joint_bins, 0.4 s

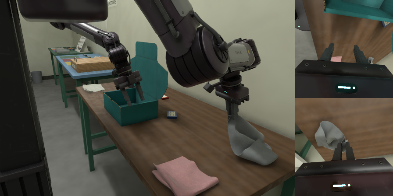R joints 28 16 -30 71 -53 -65 84, 571 -136 144, 26 -1 -97, 10 99 2, 10. L joints 3 64 -49 120 -36 -32 19, 321 168 147, 23 -32 -92, 97 11 21, 55. Torso joints 944. Base. Camera -32 -578 446, 46 83 -33, 88 -48 0

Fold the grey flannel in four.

125 132 132 161 94 112 127 13 117 140 133 124 152 167 122 135 128 128 128 128
